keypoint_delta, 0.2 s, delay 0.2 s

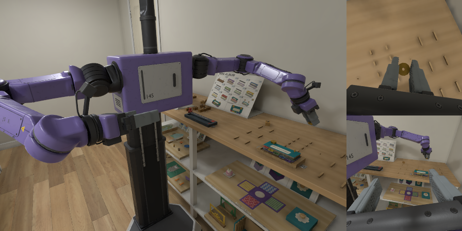R -90 178 479, 72 7 69, 68 -23 -69, 94. L 603 348 788, 57 82 4, 6 0 -100, 24. Base. Camera 505, -2 35 94, 100 5 0

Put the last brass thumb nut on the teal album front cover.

R500500500 L453528487496500506505500459
